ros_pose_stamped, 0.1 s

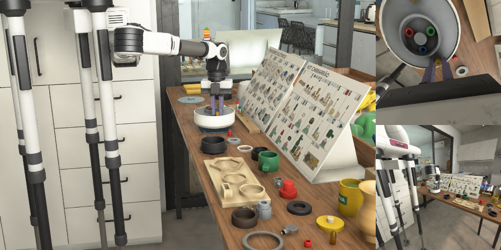R 496 -260 83, 0 -1 -100, 79 -61 1, 16. Base. Camera -273 -1662 527, 40 87 -29, 90 -43 -3
pose: {position: {x: 0.4961, y: -0.2600, z: 0.0828}, orientation: {x: 0.897, y: 0.441, z: 0.000, w: 0.004}}
gripper: {position: 0.0165}
base: {forward: 0.0000, left: 0.0000, turn_left: 0.000}

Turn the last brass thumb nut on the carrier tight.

pose: {position: {x: 0.4962, y: -0.2596, z: 0.0828}, orientation: {x: 0.914, y: 0.406, z: 0.000, w: 0.004}}
gripper: {position: 0.0086}
base: {forward: -0.0001, left: 0.0000, turn_left: 0.000}
